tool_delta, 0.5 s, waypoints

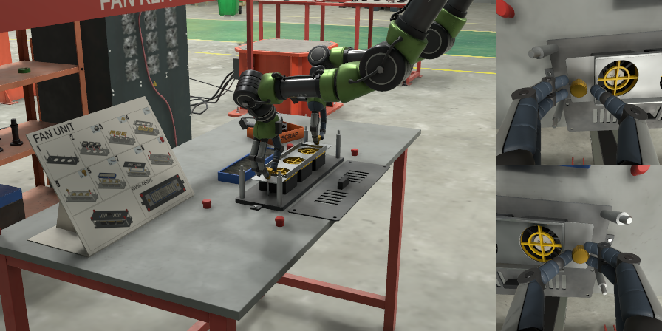R 204 560 1913, 1 100 1, 31 -1 95, 15, tips 0 -17 145, 12 15 145, -12 15 145. L 44 558 1611, 0 100 -1, 61 1 79, 33, tips 0 26 145, 12 -24 147, -12 -24 147. Base. Camera 647, 0 32 95, 100 1 0

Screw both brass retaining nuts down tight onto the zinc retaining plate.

R501501499502499632485t500524488i500483493m500484494 L501499500498500368501t500499500i500500500m500500500 B500500500
